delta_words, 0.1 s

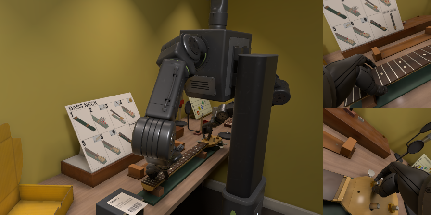R 273 518 1386, 0 100 0, -57 0 82, 3, tips 8 29 104, 13 51 105, 5 38 52, -9 36 47, -18 35 43. L 6 520 941, 24 90 37, 84 0 -55, 34, tips 12 -8 104, 12 -71 105, 5 -38 53, -8 -36 47, -18 -35 43. Base. Camera 525, 1 24 97, 100 -3 0

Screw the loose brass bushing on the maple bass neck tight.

R away 1 cw 8 close 3t510531484i506472485m500500500r500500500l501499501 L up 1 tipaway 0 close 15t501486499i501514499m500500500r500500500l500500500 B500500500
